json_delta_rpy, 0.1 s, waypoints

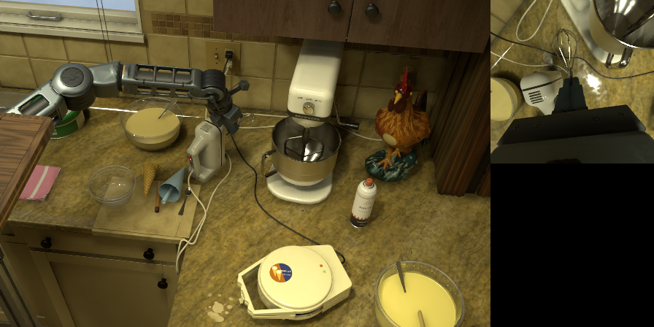R 783 -626 228, 29 -21 -93, -57 -82 1, 4. Camera -458 -778 1357, 70 6 -72, 11 -99 2

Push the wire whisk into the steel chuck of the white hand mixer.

{"arm": {"position": {"x": 24.5, "y": -10.7, "z": -2.3}, "rotation": {"roll": 0.5, "pitch": -0.1, "yaw": 4.7}, "grip": 0.01}}
